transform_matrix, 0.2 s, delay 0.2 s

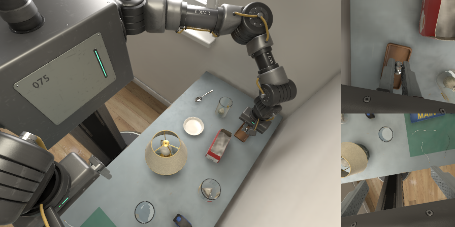R 349 -168 439, 0 0 -100, 0 -100 0, 110. L 555 413 82, 0 0 -100, -100 6 0, 13. Base. Camera 506 -93 840, -31 40 -86, 78 63 1
right matrix: 1.000 0.000 0.001 0.349 0.000 -1.000 0.002 -0.168 0.001 -0.002 -1.000 0.439; gripper: 0.110
left matrix: -0.061 -0.998 0.000 0.555 -0.998 0.061 0.002 0.413 -0.002 0.000 -1.000 0.082; gripper: 0.013
base: 0.000 0.000 0.000

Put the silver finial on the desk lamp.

right matrix: 1.000 0.000 0.002 0.349 0.000 -1.000 0.002 -0.168 0.002 -0.002 -1.000 0.439
left matrix: 0.056 -0.998 -0.004 0.524 -0.998 -0.056 -0.003 0.365 0.003 0.004 -1.000 0.167; gripper: 0.010
